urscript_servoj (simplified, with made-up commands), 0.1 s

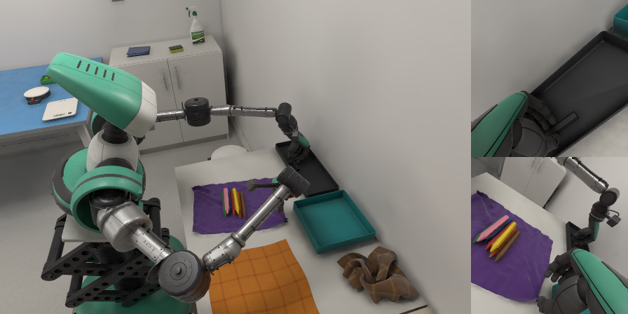R joints 98 60 -62 91 111 -81 -46, 580 -232 93, 0 0 -100, 24 97 0, 32, tips 15 23 124, 21 70 125, 4 70 125, -12 71 121, -28 73 109. L joints 110 1 -81 33 71 -75 31, 745 31 23, -26 1 -97, -96 4 26, 14, tips 15 -32 124, 21 -61 125, 4 -61 125, -13 -62 122, -27 -64 110. Torso joints 88. Base. Camera 333 -831 802, 15 77 -63, 97 -24 -5
right: servoj([1.7158, 1.0456, -1.0897, 1.5799, 1.9347, -1.4146, -0.8069])
right: rq_move(170)
right: set_thumb([0.015, 0.023, 0.124])
right: set_index([0.021, 0.070, 0.125])
right: set_middle([0.004, 0.070, 0.125])
right: set_ring([-0.012, 0.071, 0.121])
right: set_little([-0.028, 0.073, 0.109])
left: servoj([1.9174, 0.0187, -1.4151, 0.5812, 1.2444, -1.3103, 0.5332])
left: rq_move(217)
left: set_thumb([0.015, -0.032, 0.124])
left: set_index([0.021, -0.061, 0.125])
left: set_middle([0.004, -0.061, 0.125])
left: set_ring([-0.013, -0.062, 0.122])
left: set_little([-0.027, -0.064, 0.110])
set_torso([0.088])
set_base([0.000, 0.000, 0.0000])

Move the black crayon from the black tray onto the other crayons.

right: servoj([1.7158, 1.0431, -1.0902, 1.5759, 1.9344, -1.4152, -0.8083])
right: rq_move(169)
right: set_thumb([0.015, 0.024, 0.124])
left: servoj([1.9118, -0.0028, -1.4146, 0.5367, 1.2431, -1.2981, 0.5124])
left: rq_move(216)
left: set_index([0.021, -0.062, 0.125])
left: set_middle([0.004, -0.061, 0.126])
